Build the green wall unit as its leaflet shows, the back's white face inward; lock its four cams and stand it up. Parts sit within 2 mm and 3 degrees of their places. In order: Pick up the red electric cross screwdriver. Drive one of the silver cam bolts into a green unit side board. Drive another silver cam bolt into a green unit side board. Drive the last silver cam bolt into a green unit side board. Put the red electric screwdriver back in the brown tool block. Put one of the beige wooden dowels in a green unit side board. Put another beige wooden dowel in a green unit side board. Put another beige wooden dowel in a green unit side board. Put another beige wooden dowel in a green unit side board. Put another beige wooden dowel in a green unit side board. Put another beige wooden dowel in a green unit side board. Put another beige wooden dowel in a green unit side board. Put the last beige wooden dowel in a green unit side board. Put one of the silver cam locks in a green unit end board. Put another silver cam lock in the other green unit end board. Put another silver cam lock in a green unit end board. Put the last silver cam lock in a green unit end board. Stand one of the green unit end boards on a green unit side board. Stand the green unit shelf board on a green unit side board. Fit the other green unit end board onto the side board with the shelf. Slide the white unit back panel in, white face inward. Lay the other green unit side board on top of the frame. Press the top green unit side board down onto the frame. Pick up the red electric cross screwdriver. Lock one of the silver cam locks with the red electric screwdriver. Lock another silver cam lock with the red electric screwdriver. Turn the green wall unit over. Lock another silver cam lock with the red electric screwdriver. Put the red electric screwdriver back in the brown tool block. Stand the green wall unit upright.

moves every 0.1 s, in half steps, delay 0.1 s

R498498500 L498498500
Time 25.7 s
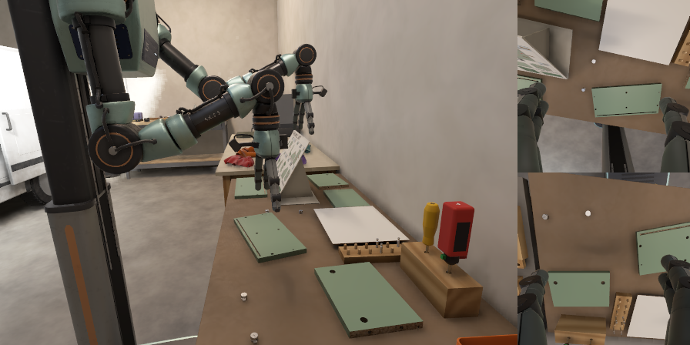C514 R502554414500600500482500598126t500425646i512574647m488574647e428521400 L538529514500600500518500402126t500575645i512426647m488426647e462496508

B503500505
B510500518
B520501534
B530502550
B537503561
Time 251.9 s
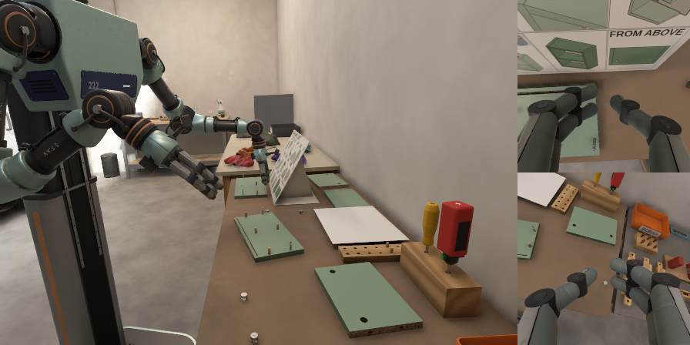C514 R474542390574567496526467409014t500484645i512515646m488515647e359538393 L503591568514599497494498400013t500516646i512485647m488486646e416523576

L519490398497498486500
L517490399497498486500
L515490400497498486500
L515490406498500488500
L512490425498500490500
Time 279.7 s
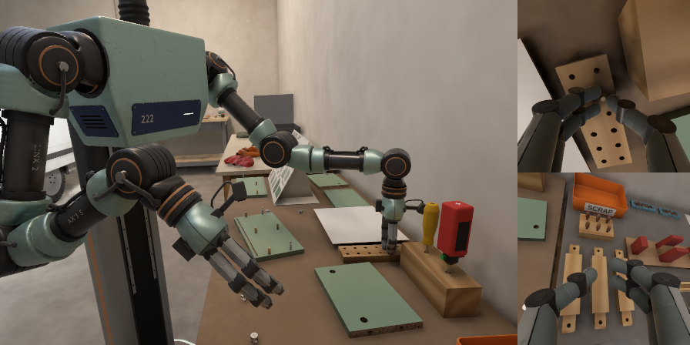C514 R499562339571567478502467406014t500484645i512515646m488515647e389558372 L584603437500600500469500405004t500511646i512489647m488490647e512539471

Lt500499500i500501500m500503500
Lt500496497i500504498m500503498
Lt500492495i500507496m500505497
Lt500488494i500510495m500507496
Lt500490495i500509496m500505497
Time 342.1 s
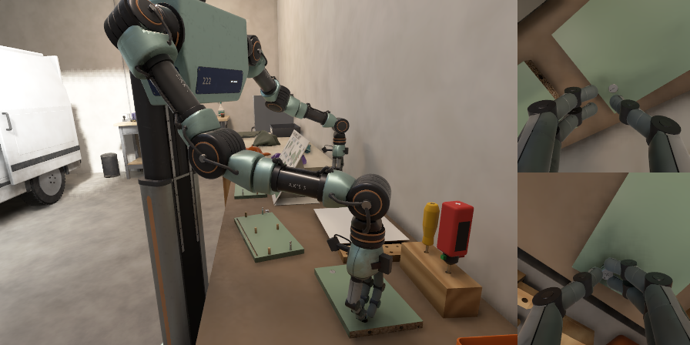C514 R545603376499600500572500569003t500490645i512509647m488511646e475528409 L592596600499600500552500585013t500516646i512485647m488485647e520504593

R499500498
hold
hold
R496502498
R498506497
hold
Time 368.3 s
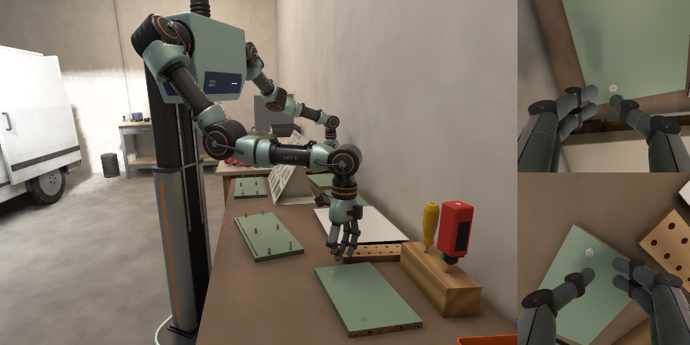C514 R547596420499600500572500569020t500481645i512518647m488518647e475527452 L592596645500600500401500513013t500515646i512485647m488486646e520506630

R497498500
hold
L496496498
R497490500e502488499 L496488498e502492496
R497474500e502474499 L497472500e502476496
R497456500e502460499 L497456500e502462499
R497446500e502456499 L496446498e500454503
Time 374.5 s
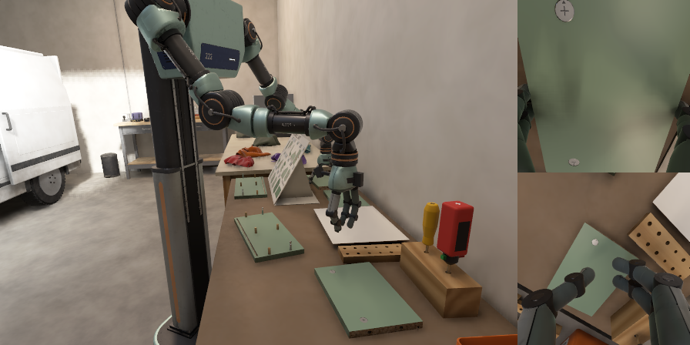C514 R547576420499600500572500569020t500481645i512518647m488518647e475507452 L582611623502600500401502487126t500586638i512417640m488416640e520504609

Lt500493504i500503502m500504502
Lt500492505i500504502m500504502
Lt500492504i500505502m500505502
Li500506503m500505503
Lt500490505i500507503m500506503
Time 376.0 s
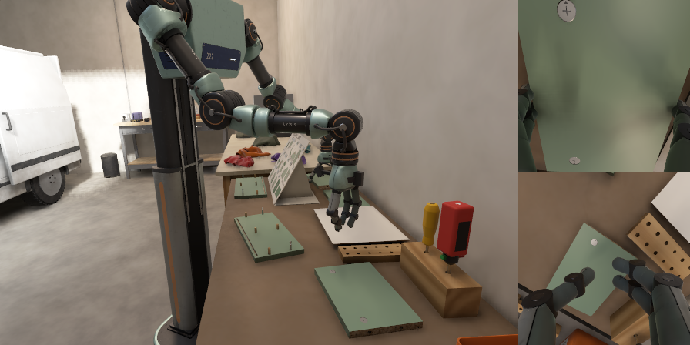C514 R547576420499600500572500569020t500481645i512518647m488518647e475507452 L582609623501600500401501487126t500583640i512419642m488419642e518504611

Li500516506m500516506
L498488501t500480508i500517506
L498476501t500479508i500518506m500517506
L497462500
L496450498t500477508i500519506m500519506
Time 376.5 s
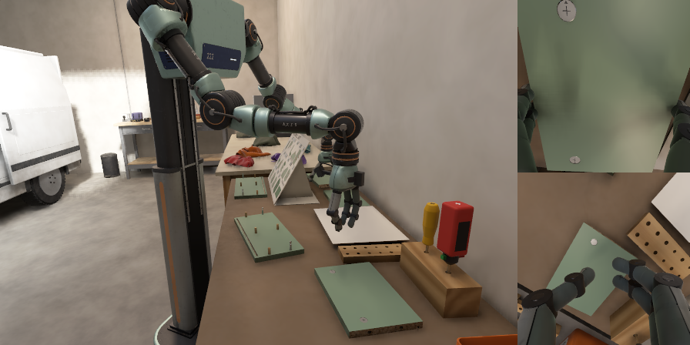C514 R547576420499600500572500569020t500481645i512518647m488518647e475507452 L583607624501600500401501487126t500583640i512420642m488419642e517503613

L497436500
L497430500t500475509i500520507m500520507
L497424500t500473509i500520507
L498416497
L499416481494502499500t500472509i500522507m500521507
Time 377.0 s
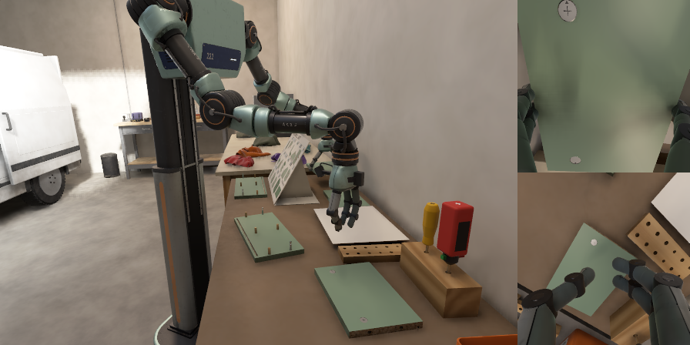C514 R547576420499600500572500569020t500481645i512518647m488518647e475507452 L582591623501600501401501487126t500584640i512420643m488420643e511496626

L500422458489504495500t500471509i500524507m500523507
L500434438485506493500
L500444428484506492500t500470509i500525508m500525508
L501450423480506490500t500468510i500526508
L501454423479504488500
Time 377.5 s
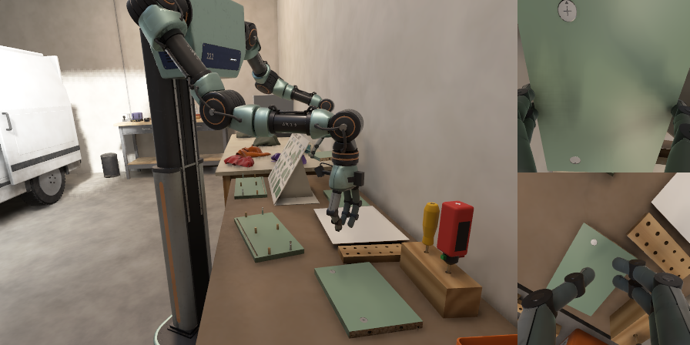C514 R547576420499600500572500569020t500481645i512518647m488518647e475507452 L583573611505599491401504491126t500583640i512421643m488420643e510483638

L501454423479504488500t500466510i500527508m500526508
L502454420478502486500
L503454422477502485500
L503456422477500485500
L503456422475498486500
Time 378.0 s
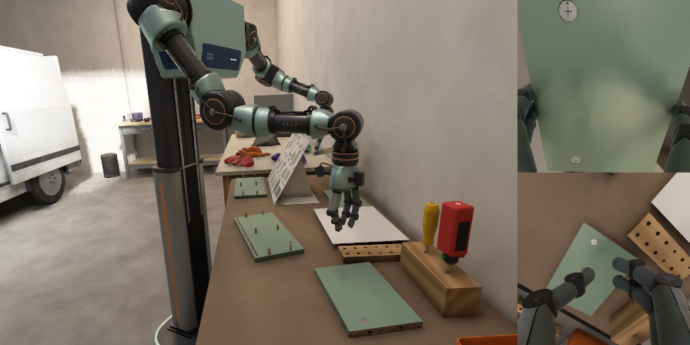C514 R547576420499600500572500569020t500481645i512518647m488518647e475507452 L584562590516595472401514492126t500584640i512421643m488421643e510475642

L503454422472498485500
L502454424472498485500
L501452423471498487500
L500452424469498488500
L498454422469498488500
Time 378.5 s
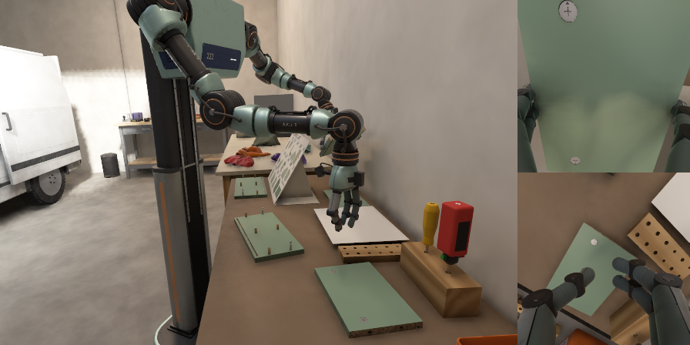C514 R547576420499600500572500569020t500481645i512518647m488518647e475507452 L586551569528582450404524485126t500584640i512421643m488421643e511473643

L494456423467500489500
L490460424466502490500
L481464422464504491500
L470468421465508493500
L459472426468512496500
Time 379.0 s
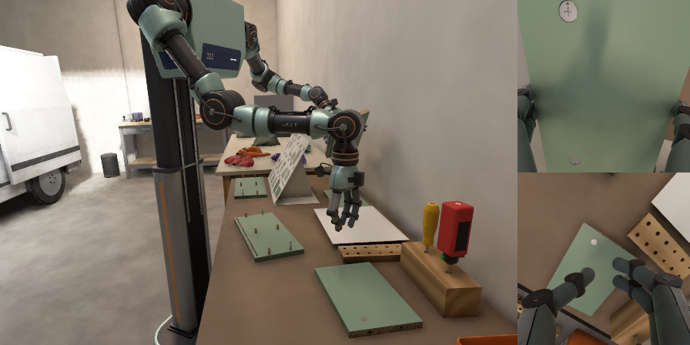C514 R547576420499600500572500569020t500481645i512518647m488518647e475507452 L584540548534561428406526478126t500584640i512421643m488421643e505483639

L448474434470514499500
L436476442471516504500
L427476449473518507500
L422476460476520508500
L419476467479522508500
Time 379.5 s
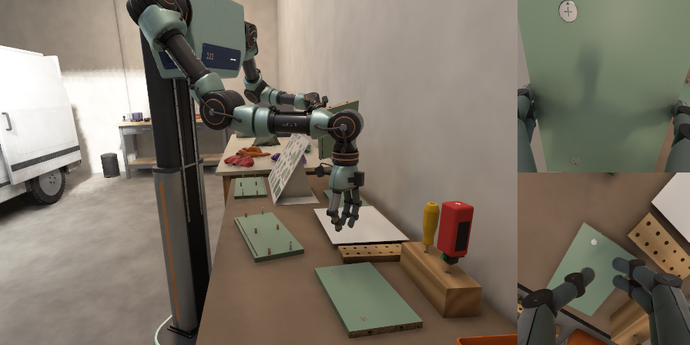C514 R547576420499600500572500569020t500481645i512518647m488518647e475507452 L569534530523538410403519484126t500584640i512421643m488421643e495495632

L417476471480522510500
L417476474481522511500
L416476476481522511500
L416476479481522511500
L416476482481522511500
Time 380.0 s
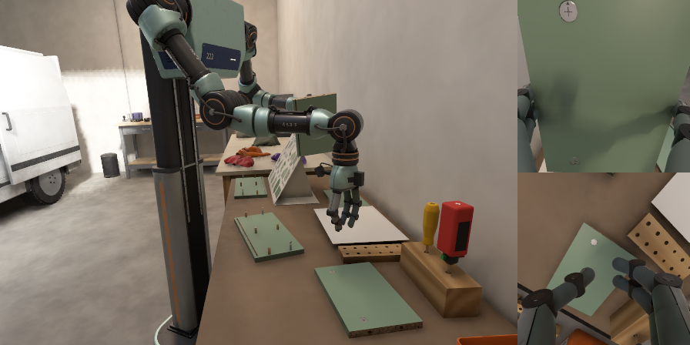C514 R547576420499600500572500569020t500481645i512518647m488518647e475507452 L547528523501522402400509500126t500584640i512421643m488421643e487498630

L414476480481524511500t500467510m500526508
L422478484483522510500
L431480486484518509500
L446484490487514507500
L461488494492510503500
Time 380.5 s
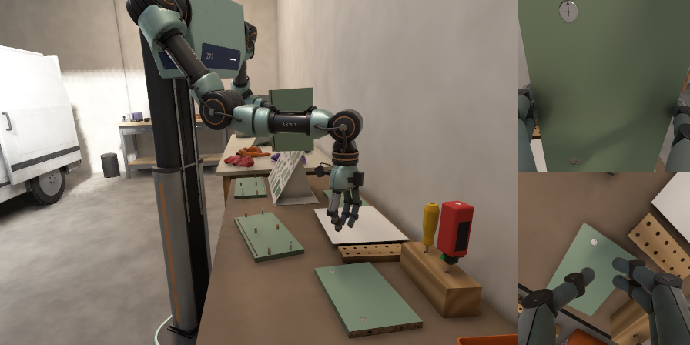C514 R547576420499600500572500569020t500481645i512518647m488518647e475507452 L526522519482505402402500518126t500584640i512421643m488421643e476503625

L475492496495506504500
hold
L496498501500502500500
hold
hold
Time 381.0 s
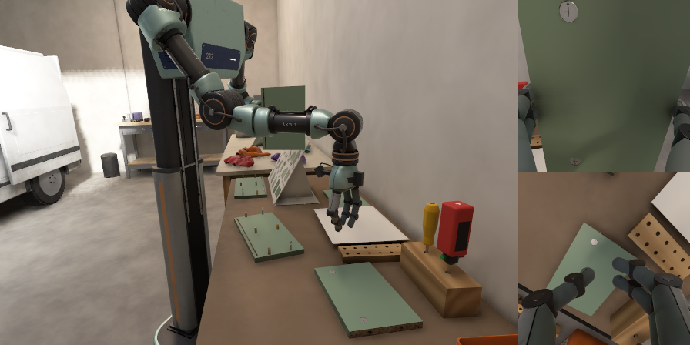C514 R547576420499600500572500569020t500481645i512518647m488518647e475507452 L521520518477500403403499523126t500584640i512421643m488421643e473504622

L497496500
B500500501
B496502508
B489505520
B482509535
B475512549
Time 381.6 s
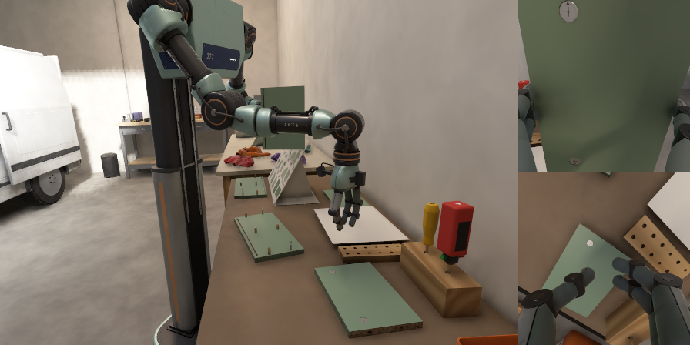C514 R549577423499600501570500571020t500481645i512518647m488518647e475507454 L520521520479501402402499521126t500584640i512421643m488421643e469504625

B469515560
B463517569
B461517574
B461517575
B462516572
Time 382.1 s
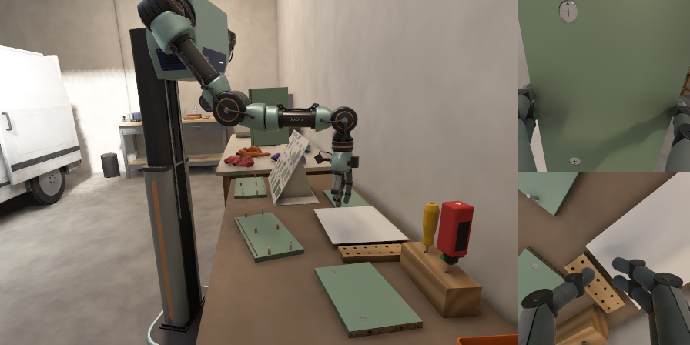C514 R556576465499600500552500585020t500481645i512518647m488518647e478507478 L507520553501500400400499499126t500584640i512421643m488421643e434504642

B464516568
B469514561
B476511549
B482508536
B489505521
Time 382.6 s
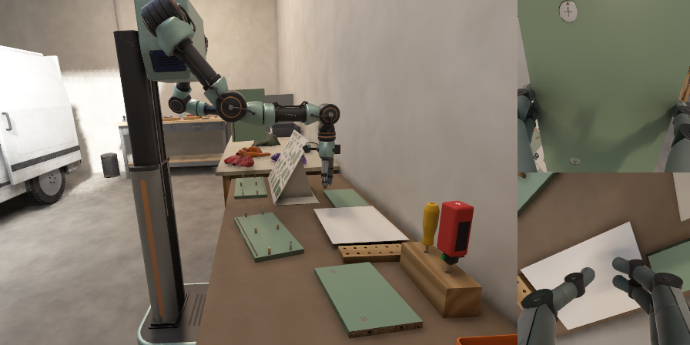C514 R555576507500600499531501595020t500481645i512518647m488518647e477507501 L486520582525500403403499475126t500584640i512421643m488421643e395504651

hold
hold
hold
hold
hold
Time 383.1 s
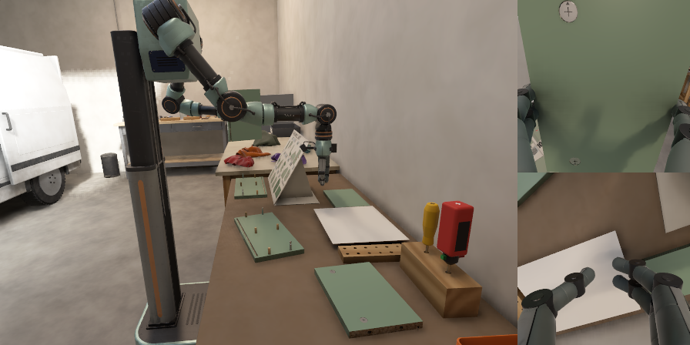C514 R554576513499600500528500596020t500481645i512518647m488518647e476507505 L483520585528501404404499472126t500584640i512421643m488421643e389504651

hold
hold
Lt500468510i500528508m500527508
hold
hold
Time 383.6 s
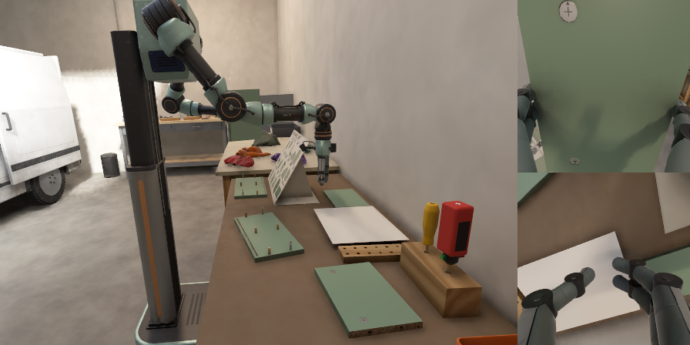C514 R554576513499600500528500596020t500481645i512518647m488518647e476507505 L483520585528500404404499472126t500584640i512421643m488421643e389504652

R479504494500510500500t500498500i500502500m500502500
R459508490500520500500t500489500i500511500m500511500
R440514486500528500500t500481500i500519500m500519500
R432516483500532500500t500475500i500525500m500525500
R426520481500534500500t500473500i500528499m500528500
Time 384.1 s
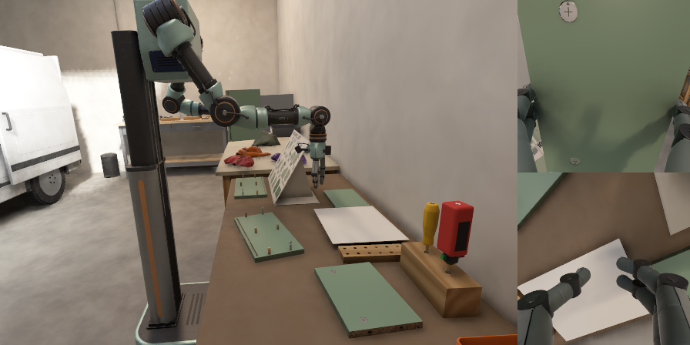C514 R547578512499600500539500592037t500472646i512526647m488526647e468512504 L483520585528500404404499472126t500584640i512421643m488421643e389504652

R428520481500536500500t500472500i500529499m500529500
R428520481500536502500t500471499i500528499m500527499
R426520481500536502500t500477500i500520500m500520500
R428518481500534500500i500513500m500514500
R426518481500534500500t500494500i500507500m500508500
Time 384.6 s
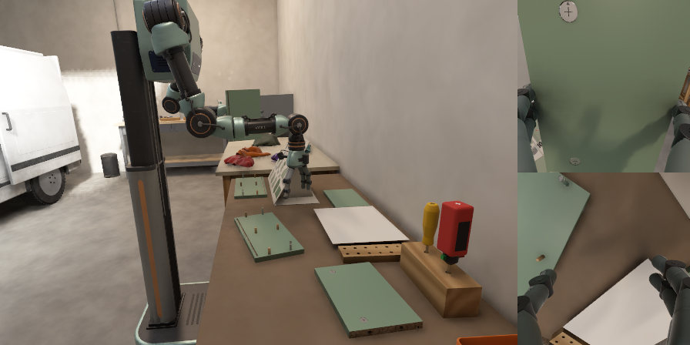C514 R528584507499600500567501574118t500431646i512567647m488566647e449519501 L483520585528500404404499472126t500584640i512421643m488421643e389504652

R426518481500534500500t500498499
R426518483500534500500
R426518483500534500500
R426518481498534500500
R426518481498536500500
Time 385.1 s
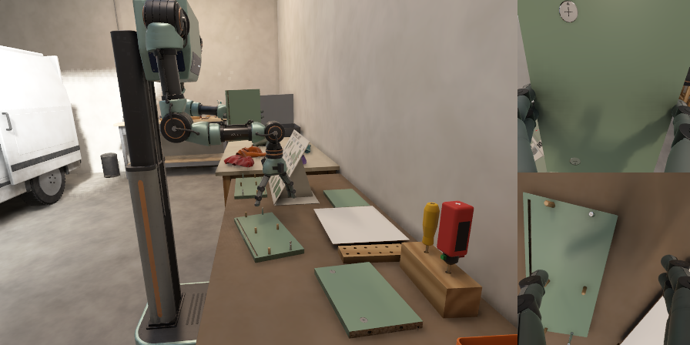C514 R508589503499600501587500549126t500425645i512574647m488574647e430522498 L483520585528500404404499472126t500584640i512421643m488421643e389504652

R432518483500532500500
R448526487500522500500
R471530493500512500500
R490520497500506500500
hold
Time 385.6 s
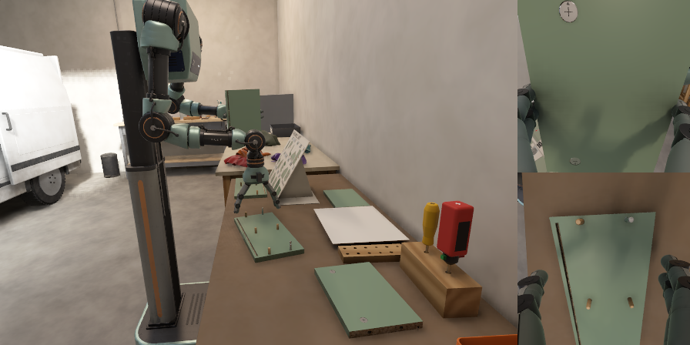C514 R494595500499600500596501527126t500425645i512574647m488574647e417520495 L482520585528500404404499472126t500584640i512421643m488421643e389504651

hold
hold
hold
Rt500499500i500502499m500502499
Rt500491495i500509495m500509495
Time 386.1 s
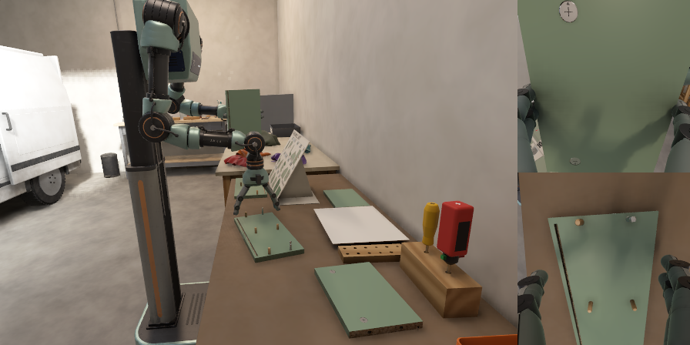C514 R493596500499600500597501526126t500425645i512574647m488574647e416520495 L483520585528500404404499472126t500584640i512421643m488421643e389504652

R498500500t500482489i500520489m500519489
Rt500477483i500525484m500525484
Rt500481484i500521485m500521485
Rt500488489m500513490
Ri500506495
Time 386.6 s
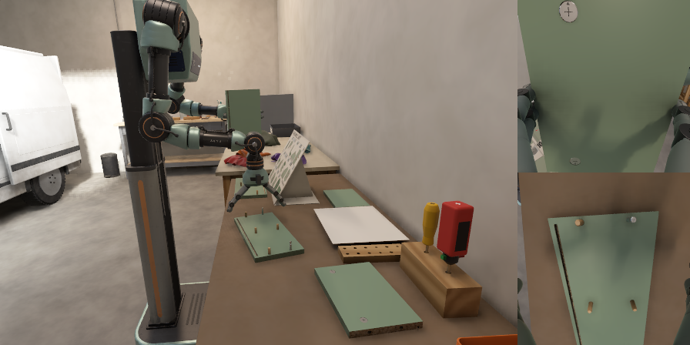C514 R493596500499600500597501526126t500402629i512598632m488598632e416520495 L483520585528500404404499472126t500584640i512421643m488421643e389504652

hold
Lt500469509m500528508
R503502488t500505505i500494504m500494504
R507506471i500494504
R513510454
R517512448t500506505i500495503m500495503
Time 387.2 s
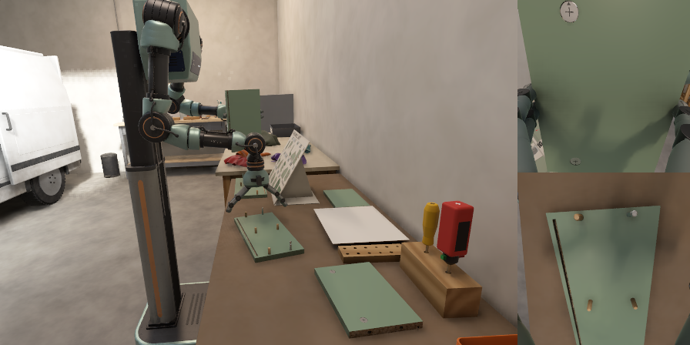C514 R494597497499600500596501526126t500401629i512598631m488598632e417520492 L483520585528500404404499472126t500584640i512422643m488421643e389504652

R516514444t500502501i500499500m500500499
R514514444500498498500t500508505i500495503m500495503
R515512450t500502501i500497501m500497501
R512510459t500506504i500495503m500495503
R507514471t500513507i500490506m500490506
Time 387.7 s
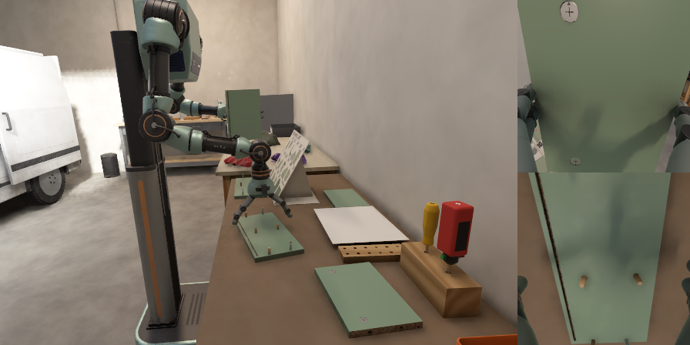C514 R499601483500600500596500527126t500408634i512593634m488593634e422519480 L483520585528501404404499472126t500584640i512422643m488421643e389504652

R503522488t500500501i500498501m500498501
R500528498502500498500t500496498i500502499m500502499
R498530500m500505497
R496530500
R498526500 Lt500468510m500526507
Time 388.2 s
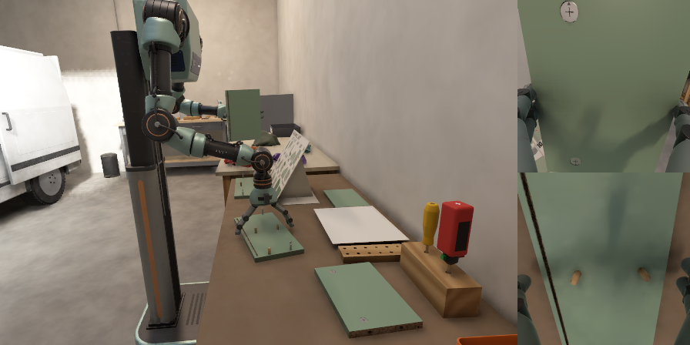C514 R500607480501600501596499527126t500409635i512590636m488590636e425519478 L483520585528501404404499472126t500584640i512422643m488421643e389504652

R498518500
hold
hold
hold
Rt500508506i500491506m500492506
Rt500512508i500487508m500488508
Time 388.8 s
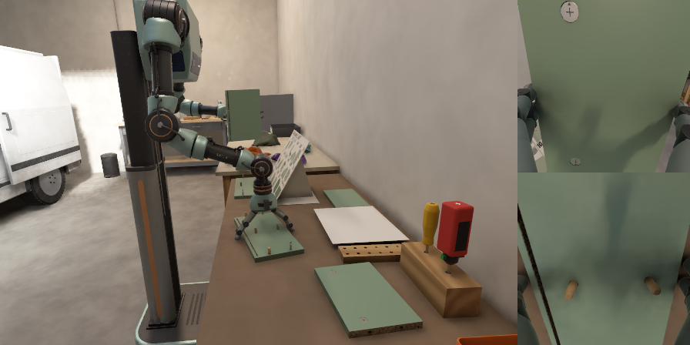C514 R499612480501600501596499527126t500408634i512591635m488591635e427520480 L483520585528501404404499472126t500585640i512422643m488422643e389504652

Rt500512508i500487508m500488508
Rt500513508i500489507m500487508
Rt500506504i500501500m500499501
R498504498t500512505i500493503m500491504
Rt500524508i500482506m500481506
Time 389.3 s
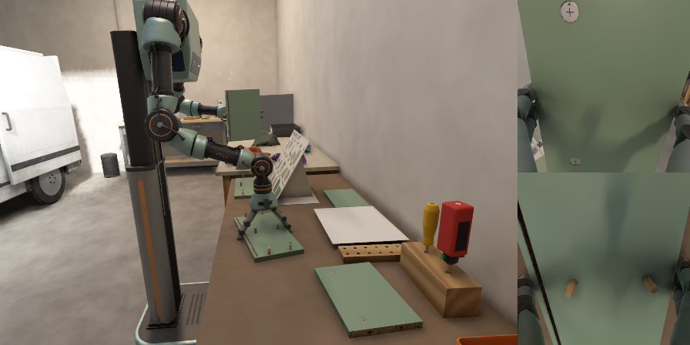C514 R500611480501600500596499527126t500415640i512584641m488584642e427520479 L483520585528500404404499472126t500585640i512422643m488422643e389504651

Rt500536510i500471509m500471509
Ri500473508
Rt500536510i500473508m500472508 Lt500467510i500526507m500525507
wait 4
R498500498
R498496498500500500500
R498488498
R498478500
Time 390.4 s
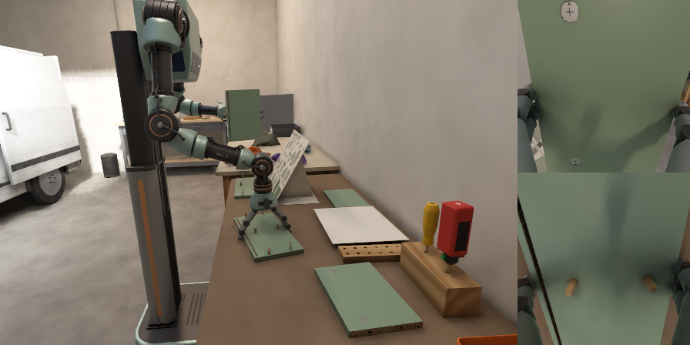C514 R500610480500600500596500527126t500417641i512581642m488581642e427520479 L483520585528501404404499472126t500585640i512422643m488422643e389504652

R500464500500500500500
R500454502
R495448509500502500500
R488454517500506500500
R480470536500510500500
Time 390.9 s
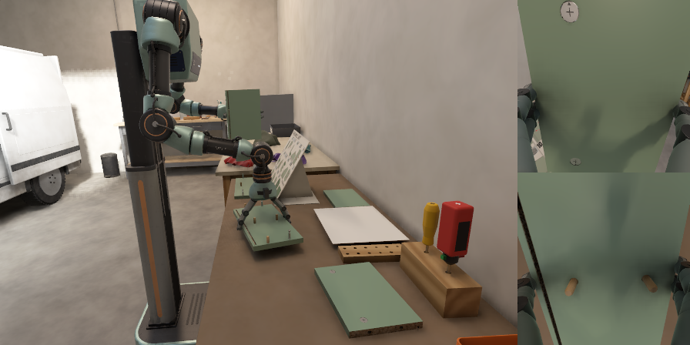C514 R499601481500600500597500526126t500417641i512581642m488581642e424519478 L483520585528501404404499472126t500585640i512422643m488422643e389504652

R470490557500516500500
R465496572500520500500
R461498574500522500500 Lt500466510i500525507
R463500572500520500500
R468506562500518500500
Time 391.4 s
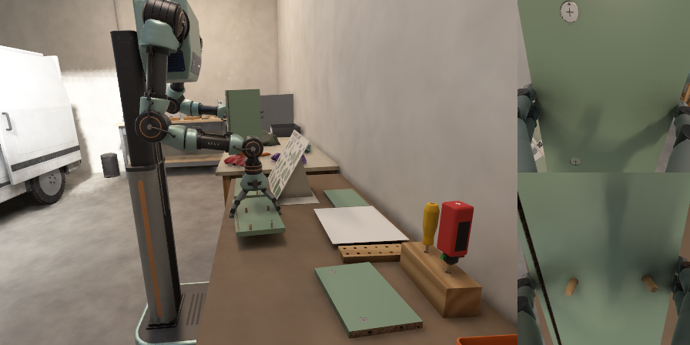C514 R491599497500600500600500510126t500417641i512581642m488581642e415520490 L483520585528500404404499472126t500584640i512422643m488422643e389504652

R480520538500512500500
R489538513
R498538502
R500530498
R500522498
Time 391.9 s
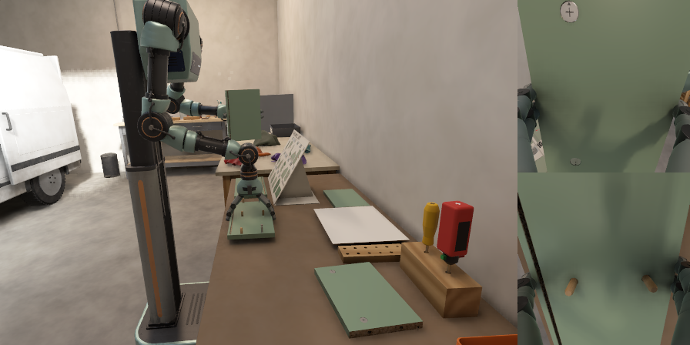C514 R488607504500600500600500503126t500417641i512581642m488581642e414520499 L483520585528501404404499472126t500584640i512422643m488422643e389504652

R498518498t500526508i500480507m500479507
R498508500t500508504i500493503m500493503
Rt500499500i500501500m500501500
Rt500498499i500502499m500502499
Rt500498498i500503497m500503497
Rt500497498i500504497m500504497
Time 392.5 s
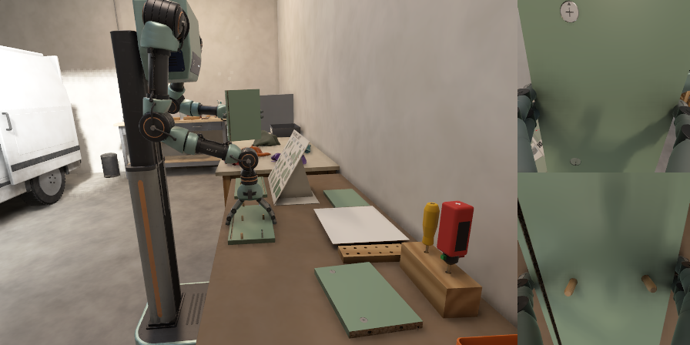C514 R488611504500600500600500503126t500414639i512583641m488583641e415520499 L483520585528500404404499472126t500584640i512422643m488422643e389504652

Rt500490492i500512492m500511492
Rt500492494i500509494m500509494
Rt500495496i500505497m500505497
hold
Rt500501500
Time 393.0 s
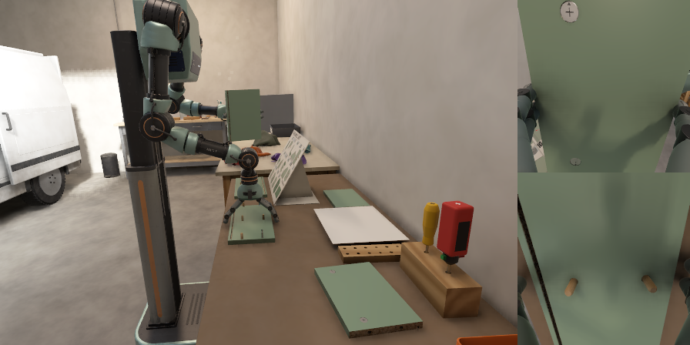C514 R488611504500600500600500503126t500406633i512592635m488592635e415520499 L483520585528500404404499472126t500584640i512422643m488422643e389504651

Rt500501501
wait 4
R500500500 Lt500465510i500524507m500524507
hold
hold
hold
R498482498
R498462498
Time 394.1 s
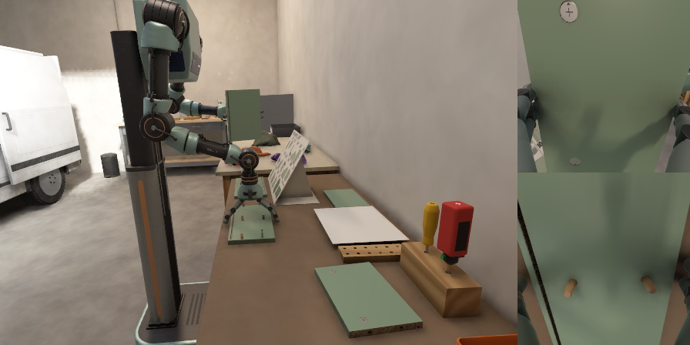C514 R488611504500600500600500503126t500407634i512592635m488591635e416520499 L483520585528500404404499472126t500584640i512421643m488421643e389504652

R500448498
R500448498
R498454500
R498466500
R500480498
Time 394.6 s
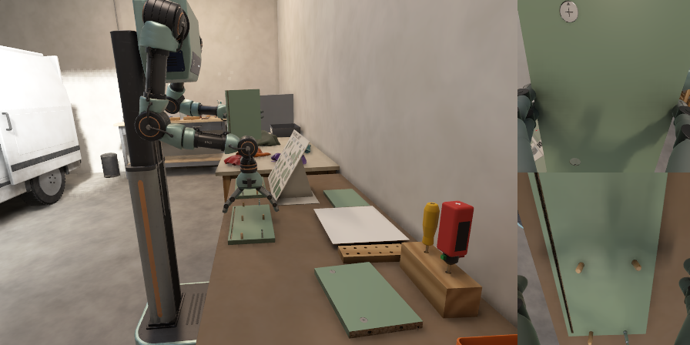C514 R488599504500600500600500503126t500407634i512592635m488591635e412519500 L483520585528500404404499472126t500584640i512421643m488421643e389504652

hold
hold
hold
B501500495
B503500482
B505499464
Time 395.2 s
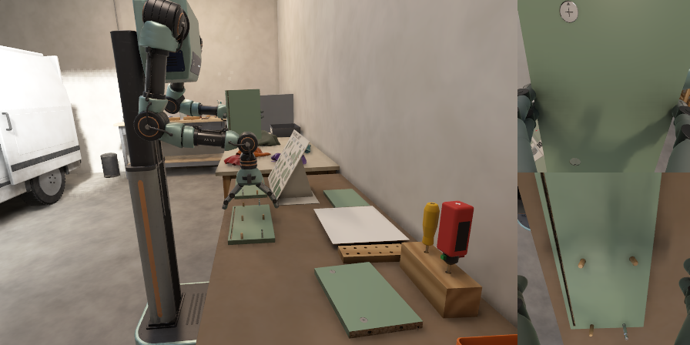C514 R488597504500600500600500502126t500407634i512592635m488591635e411519500 L483520584528500404404499472126t500584640i512421643m488421643e390504652

B507499449
B508498440
B508498441
B508498447
B506499462
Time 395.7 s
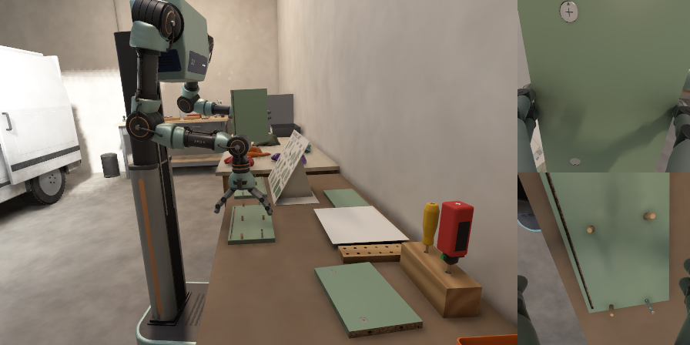C514 R481597490500600500599500484126t500407634i512592635m488591635e405519500 L491520570510500400400499490126t500584640i512421643m488421643e411504653

B503500479
hold
hold
hold
hold
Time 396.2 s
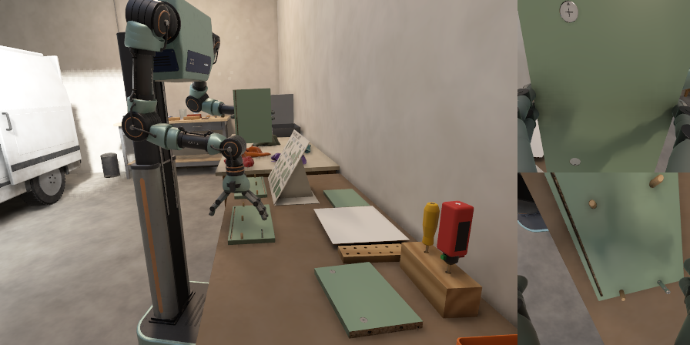C514 R478597485500600500597500477126t500407634i512592635m488591635e402519500 L493520564502500400400499498126t500584640i512421643m488421643e420504653

hold
R498484505509500496500t500503502i500497502m500497502 L499508492
R494466513519500495500t500511508i500489508m500489508 L496520489
R488452519527500492500t500513509i500487509m500487509 L491534482
R489444523531500491500t500513508i500487508m500487508 L491544476
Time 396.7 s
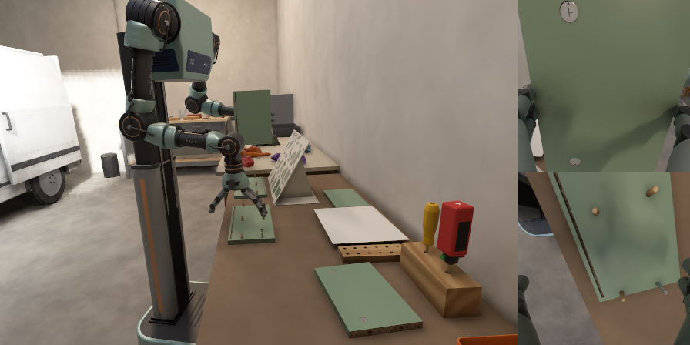C514 R477593486502600506597500477126t500410636i512589637m488589637e400519498 L493523563503500400400499497126t500584640i512421643m488421643e419506649

R489438528535500491500t500513506i500486506m500486506 L490558467
R491438527537500490500t500510503i500487503m500487503 L490568463
R489438528535500491500t500507502i500489502m500489502 L492574460500500500500
R489438528535500491500t500504501i500487501m500487501 L492574460
R490438529536500493500t500503500i500487500m500488500 L490574461
